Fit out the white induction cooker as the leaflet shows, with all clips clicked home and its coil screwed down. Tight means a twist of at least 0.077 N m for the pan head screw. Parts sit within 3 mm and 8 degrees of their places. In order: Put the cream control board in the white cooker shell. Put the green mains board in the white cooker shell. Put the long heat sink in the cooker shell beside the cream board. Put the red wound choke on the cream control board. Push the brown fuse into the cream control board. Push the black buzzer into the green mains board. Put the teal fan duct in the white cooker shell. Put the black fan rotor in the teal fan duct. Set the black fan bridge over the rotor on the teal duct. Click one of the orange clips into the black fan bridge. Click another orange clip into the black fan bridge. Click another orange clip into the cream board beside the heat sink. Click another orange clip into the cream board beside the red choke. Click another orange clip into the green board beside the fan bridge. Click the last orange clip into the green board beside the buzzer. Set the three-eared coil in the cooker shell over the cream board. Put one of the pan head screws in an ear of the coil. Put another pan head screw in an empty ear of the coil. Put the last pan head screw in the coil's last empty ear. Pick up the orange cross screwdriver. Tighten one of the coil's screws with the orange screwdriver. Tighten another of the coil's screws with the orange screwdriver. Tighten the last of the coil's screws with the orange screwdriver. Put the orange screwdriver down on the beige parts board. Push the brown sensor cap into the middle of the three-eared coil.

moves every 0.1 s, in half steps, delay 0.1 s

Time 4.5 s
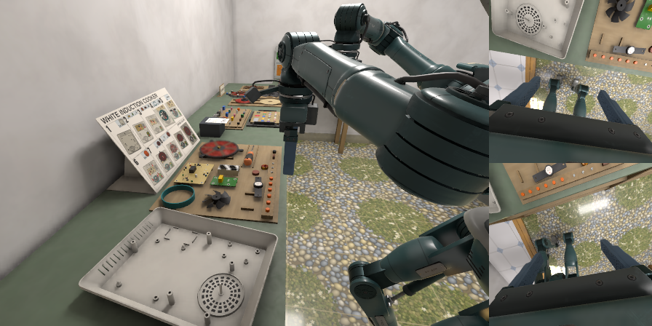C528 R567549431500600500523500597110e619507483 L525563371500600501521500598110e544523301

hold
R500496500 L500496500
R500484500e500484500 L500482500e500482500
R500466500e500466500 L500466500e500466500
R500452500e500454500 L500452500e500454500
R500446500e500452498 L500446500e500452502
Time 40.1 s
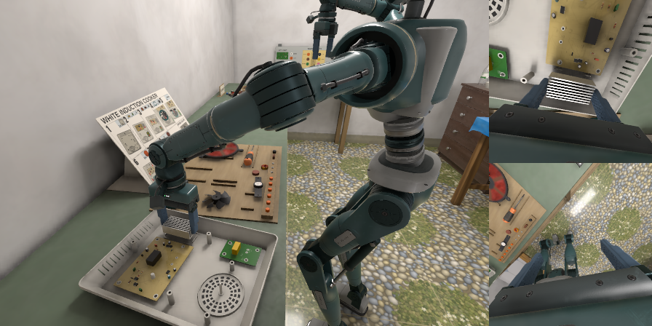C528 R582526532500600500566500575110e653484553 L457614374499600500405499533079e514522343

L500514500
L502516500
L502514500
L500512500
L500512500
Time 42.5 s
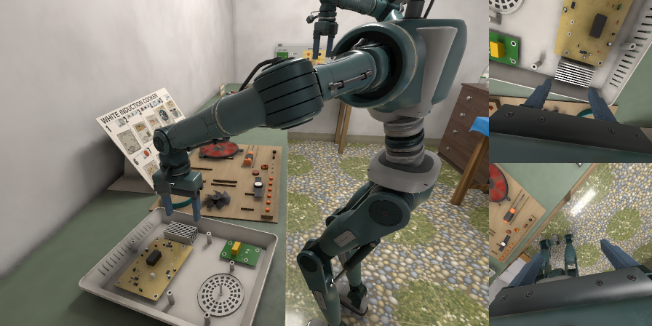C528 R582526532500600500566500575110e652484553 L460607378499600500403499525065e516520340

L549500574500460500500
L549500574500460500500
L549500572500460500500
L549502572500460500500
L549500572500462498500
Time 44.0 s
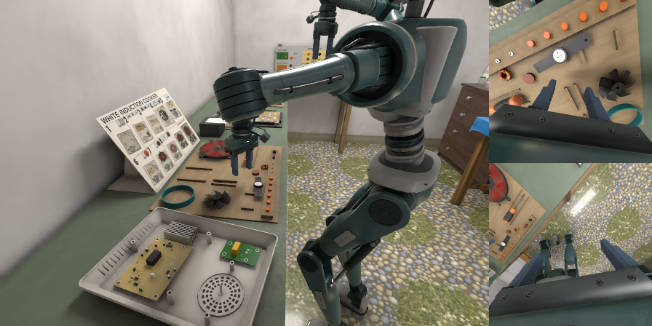C528 R582526532500600500566500575110e653484553 L499607437500600500432500426054e499527365

L549500572500460500500e475510579
L549500574500460500500
L549500572500460500500
L549500574502460500500
L546504568502462500500
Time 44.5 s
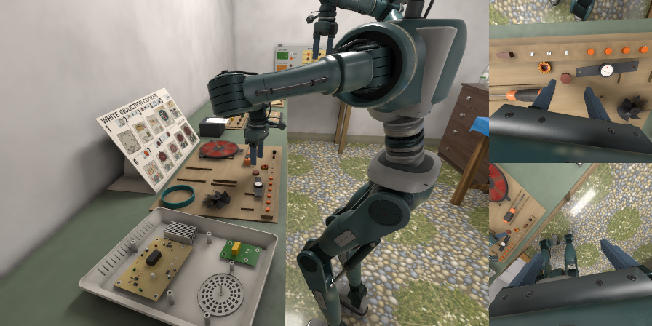C528 R582526532500600500566500575110e652484553 L512607456500600499463499407054e493531386

L544512564500464498500
L530524547500474498500
L516538525500488500500
L505536506
L500520498
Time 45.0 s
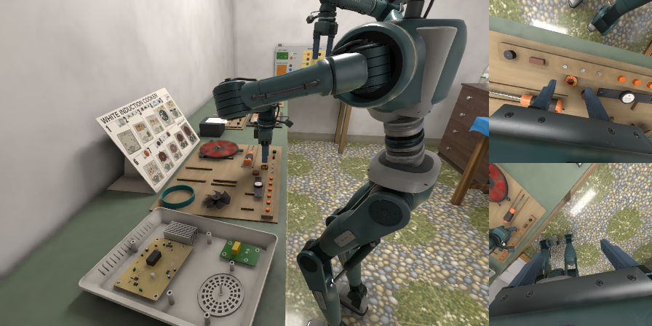C528 R582526532500600500566500575110e652484553 L520613468500600499484499401054e493537402

hold
L500500500
hold
L500510500500500498484
L500526500502500496500
L500536498
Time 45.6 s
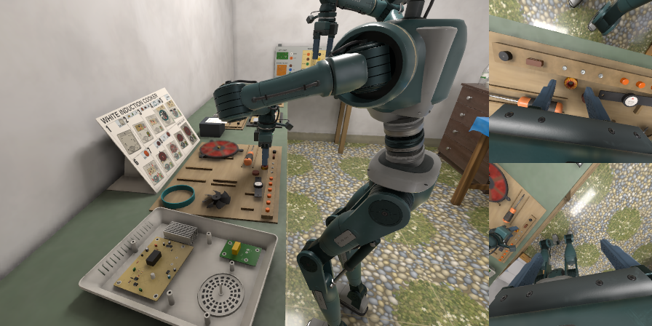C528 R582526532500600500566500575110e653484553 L520615468501600500484500401052e494539402

L500536498e504512504
L500526500e503506508
L500512502
hold
hold
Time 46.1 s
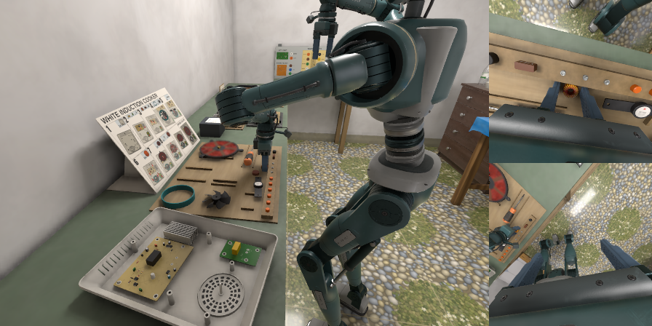C528 R582526532500600500566500575110e653484553 L520622468502600500484500401038e494542402

L500500500500500500487
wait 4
L500500500500500500495
hold
hold
L500482500
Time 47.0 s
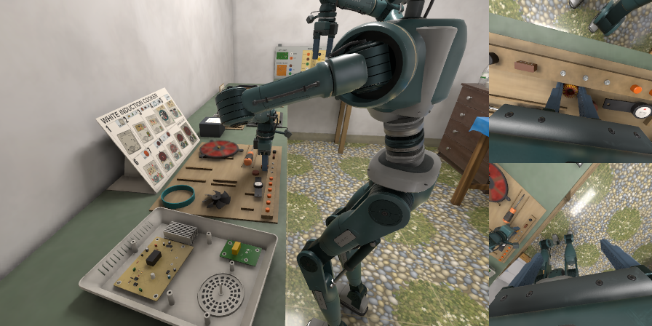C528 R582526532500600500566500575110e653484553 L520622468502600500484500401028e494542402

L500460500
L498436498
L495424490
L479430464
L464450433498502500500
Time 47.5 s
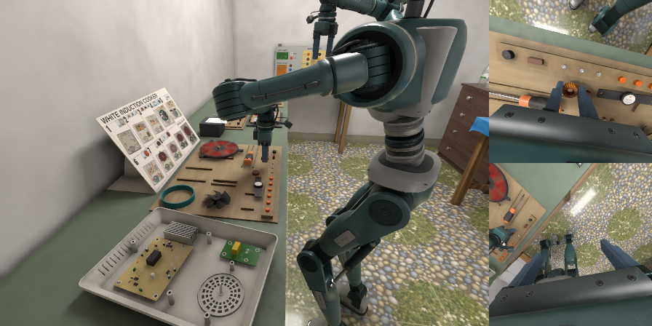C528 R582526532500600500566500575110e653484553 L520610467502600500484501401028e493536400

L452476412500504500500
L447492404500504500500e514472392
L445500401498504500500e522472394
L445500401498504500500
L445502401500504500500
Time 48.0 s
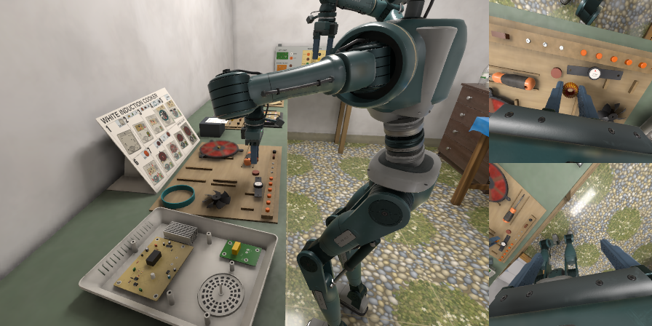C528 R582526532500600500566500575110e653484553 L507603445502600500481501402028e495528374

L445502403500504500500
L445500403500504502500
L447498402500504502500
L447500400498504500500
L445500401498504500500
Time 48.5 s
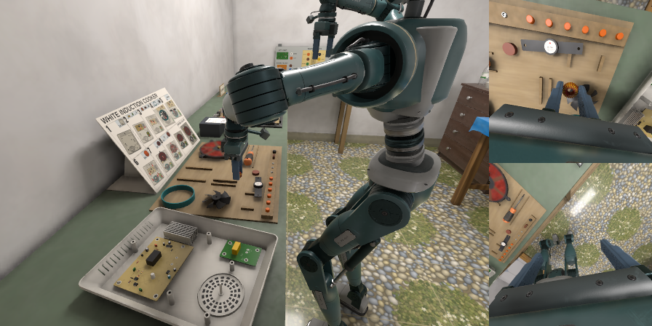C528 R582526532500600500566500575110e653484553 L493603419501600501478501403028e507523350

L445500401500504500500
L447500402500504500500
L447500402500504502500
L445500403500504502500
L445498403500504500500e526494480
